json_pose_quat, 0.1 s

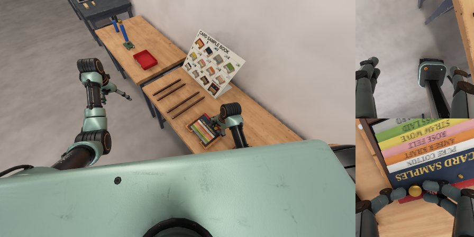R 357 -280 902, 0 0 -100, 96 28 0, 27, tips 0 -23 129, 12 21 130, -12 21 130. L 566 305 1021, 0 0 -100, 0 -100 0, 126, tips 0 75 145, 12 -74 147, -12 -74 147. Base. Camera 115 -7 1609, 44 -5 -90, -12 -99 0
{"right": {"position": [0.357, -0.280, 0.902], "rotation": [0.001, 0.600, 0.800, 0.000], "gripper": 0.027, "thumb": [0.000, -0.023, 0.129], "index": [0.012, 0.021, 0.130], "middle": [-0.012, 0.021, 0.130]}, "left": {"position": [0.566, 0.305, 1.021], "rotation": [0.000, 1.000, 0.000, -0.001], "gripper": 0.126, "thumb": [0.000, 0.075, 0.145], "index": [0.012, -0.074, 0.147], "middle": [-0.012, -0.074, 0.147]}, "base": [0.000, 0.000, 0.000]}

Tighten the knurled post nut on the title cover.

{"right": {"position": [0.357, -0.280, 0.901], "rotation": [0.000, 0.391, 0.921, 0.000]}, "left": {"rotation": [-0.001, 1.000, 0.000, -0.001]}}
